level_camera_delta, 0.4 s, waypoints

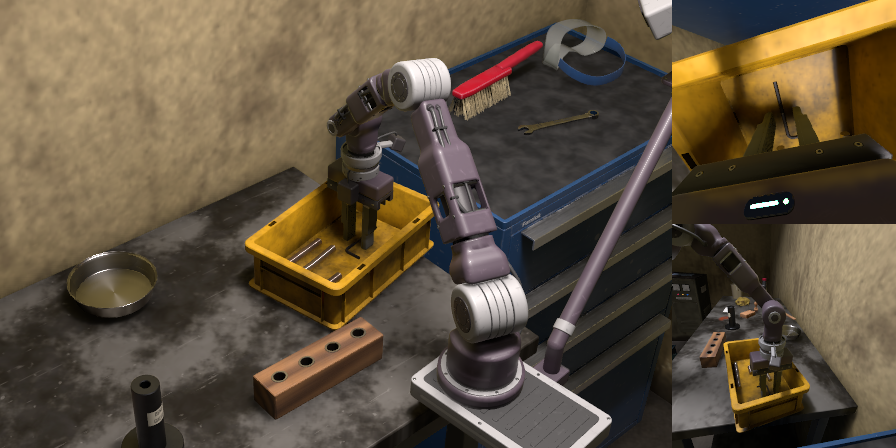R 60 1214 1578, 0 100 0, 78 0 -63, 30. Camera 2137, 1 60 80, 100 -2 0

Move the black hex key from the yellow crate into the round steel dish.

R500500500500500500470
